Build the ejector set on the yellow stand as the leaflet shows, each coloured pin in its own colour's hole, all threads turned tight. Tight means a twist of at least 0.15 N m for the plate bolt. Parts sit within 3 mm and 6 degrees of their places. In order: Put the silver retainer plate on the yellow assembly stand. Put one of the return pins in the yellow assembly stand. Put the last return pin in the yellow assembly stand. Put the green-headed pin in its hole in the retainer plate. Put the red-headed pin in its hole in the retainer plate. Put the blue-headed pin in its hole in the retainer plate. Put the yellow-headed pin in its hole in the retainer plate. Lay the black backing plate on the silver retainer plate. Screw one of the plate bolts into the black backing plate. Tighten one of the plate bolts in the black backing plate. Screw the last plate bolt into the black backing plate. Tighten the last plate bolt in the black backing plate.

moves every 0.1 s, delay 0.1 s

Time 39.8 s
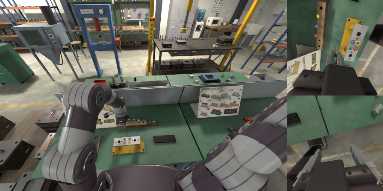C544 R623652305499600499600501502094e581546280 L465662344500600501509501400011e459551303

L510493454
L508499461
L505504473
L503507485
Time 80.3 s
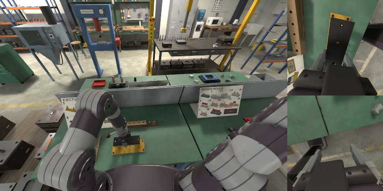C544 R623652305499600499600501502094e580547280 L468682325501600500509500400056e462559303

hold
L498501499500500500514
hold
hold
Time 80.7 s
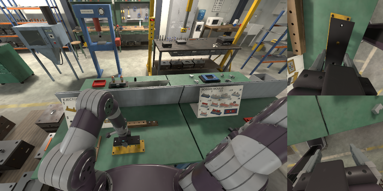C544 R623652305499600499600501502094e580547280 L468683325501600500509500400070e463559304

hold
L500496499500499500500
L500490499
L502482502500494500460
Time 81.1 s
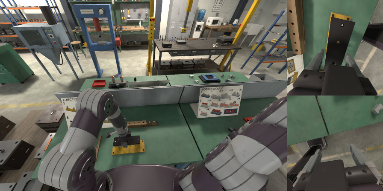C544 R623652305499600499600501502094e580547280 L468682325501600500510500401070e463559304

L506475507500487500460
L511475513500476500473
L517480519499465499500
L521491524499457499500
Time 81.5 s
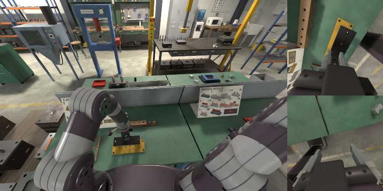C544 R623652306499600499600501502094e580547281 L473672331501600500542500409026e464553299

L523501527499453500500
L523509527499452500500
L523512527500452499500
L523513526500452499500
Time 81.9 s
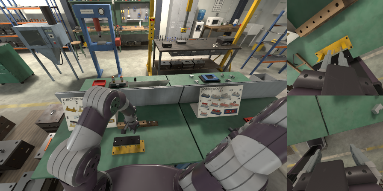C544 R623652305499600499600501502094e580547280 L481674341500600499586500449026e468557304

L523513526500452499500
L524514527501452499500
L524513527501452499500
L524513527500452499500
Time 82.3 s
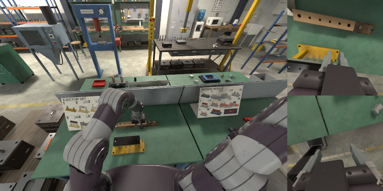C544 R623652305499600499600501502094e580547280 L491679352500600499599500516026e475566312

L523513527500452499500
L523514526501452499500
L523514526501451499500
L523516526501453499500
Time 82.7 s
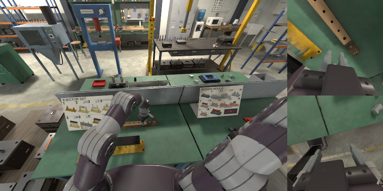C544 R623652305499600499600501502094e580546280 L502686365500600499557501582026e482580321

L522519525501455499500
L519523522501460500500
L515527518501468499500
L510529512501478499500
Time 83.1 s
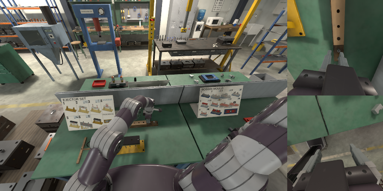C544 R623652305499600499600501502094e580546280 L510694374499600499508501600026e486591325

L506527507501487499500
L502523502501494499500
L500517500501498499500
L499510500
